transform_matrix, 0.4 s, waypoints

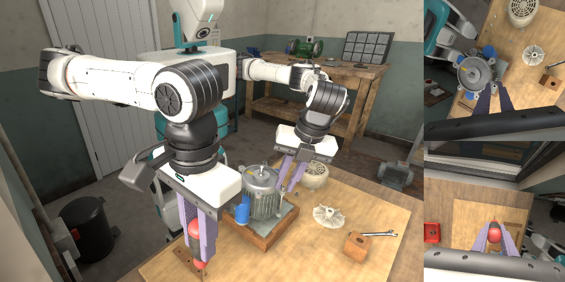R 580 -302 260, 0 0 -100, -98 -17 0, 28. L 509 5 185, -21 -4 -98, 72 67 -18, 20. Base. Camera 806 -425 597, -72 49 -49, 57 82 -2
right matrix: 0.173 -0.985 0.000 0.580 -0.985 -0.173 0.001 -0.302 -0.001 0.000 -1.000 0.260; gripper: 0.028
left matrix: -0.658 0.723 -0.210 0.509 0.744 0.667 -0.040 0.005 0.111 -0.182 -0.977 0.185; gripper: 0.020
base: 0.000 0.000 0.000

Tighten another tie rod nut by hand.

right matrix: 0.173 -0.985 -0.003 0.580 -0.985 -0.173 0.002 -0.301 -0.002 0.002 -1.000 0.260; gripper: 0.000
left matrix: -0.661 0.721 -0.207 0.509 0.741 0.670 -0.034 0.006 0.114 -0.177 -0.978 0.194; gripper: 0.018
